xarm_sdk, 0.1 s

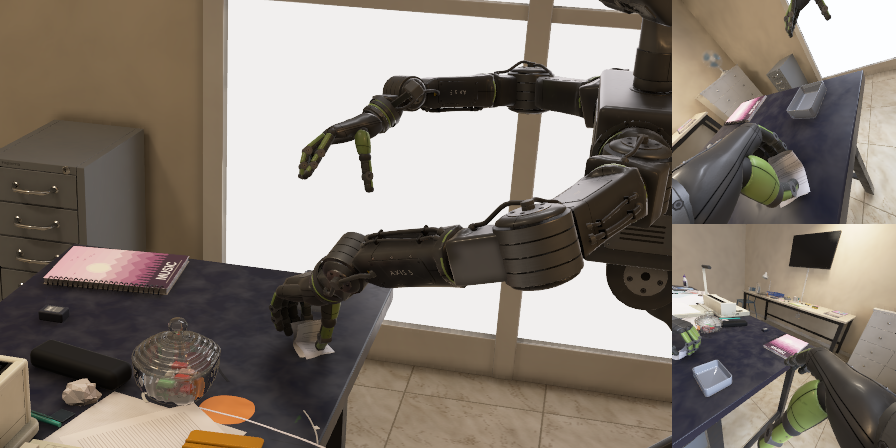R 531 -119 138, 0 55 -83, 88 40 27, 96, tips 15 -12 123, 21 106 124, 4 106 125, -13 107 122, -28 104 102. L 477 269 21, 8 -18 -98, -71 68 -18, 29, tips 15 -24 124, 21 -69 125, 4 -69 125, -13 -69 121, -28 -70 109. Camera 130 1742 756, 20 -92 -35, -97 -23 4
right.set_servo_cartesian([530.6, -119.4, 138.3, 162.3, -28.9, 123.5])
right.set_gripper_position(850)
right.move_thumb(15.0, -12.0, 123.1)
right.move_index(21.1, 105.6, 124.2)
right.move_middle(4.0, 106.3, 125.3)
right.move_ring(-12.5, 106.7, 121.6)
right.move_little(-28.1, 104.4, 102.2)
left.set_servo_cartesian([476.6, 268.8, 20.6, -169.3, -4.2, -134.9])
left.set_gripper_position(259)
left.move_thumb(15.2, -24.3, 124.5)
left.move_index(21.1, -68.5, 125.3)
left.move_middle(3.9, -68.7, 125.4)
left.move_ring(-12.8, -69.3, 121.4)
left.move_little(-27.9, -70.1, 109.3)

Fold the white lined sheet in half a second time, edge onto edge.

right.set_servo_cartesian([530.6, -119.6, 138.3, 162.3, -28.9, 123.5])
left.set_servo_cartesian([473.7, 270.5, 20.4, -168.3, -4.2, -136.5])
left.set_gripper_position(221)
left.move_thumb(15.2, -27.3, 124.5)
left.move_index(21.2, -66.0, 125.3)
left.move_middle(3.9, -66.1, 125.4)
left.move_ring(-12.8, -66.8, 121.3)
left.move_little(-27.9, -68.8, 109.3)
